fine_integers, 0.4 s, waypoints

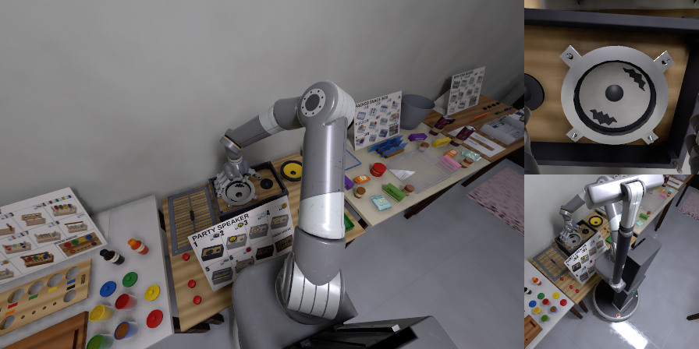R 585 60 184, 0 1 -100, -6 100 1, 152, tips 0 -109 165, 30 108 167, 0 107 167, -30 108 167. Base. Camera 13 132 940, 61 -21 -77, -32 -95 0
58530,5969,18375,-875,31360,201,15230,0,-10940,16481,3034,10763,16695,0,10714,16695,-3034,10762,16695,0,0,0

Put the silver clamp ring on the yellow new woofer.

58871,6082,14772,-876,31410,377,15230,0,-10940,16581,3034,10662,16695,0,10714,16795,-3034,10662,16695,4,-1,0
